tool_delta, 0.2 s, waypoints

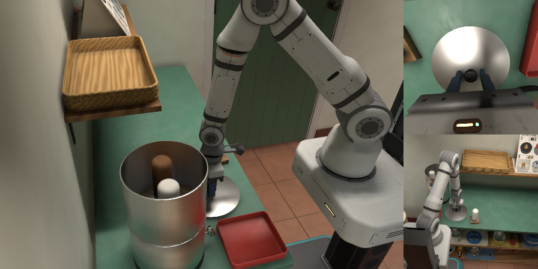R 43 763 750, 0 100 -1, 28 0 -96, 42. Camera 797, 1 59 80, 100 -2 0

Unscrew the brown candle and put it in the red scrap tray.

R501500487501501501521
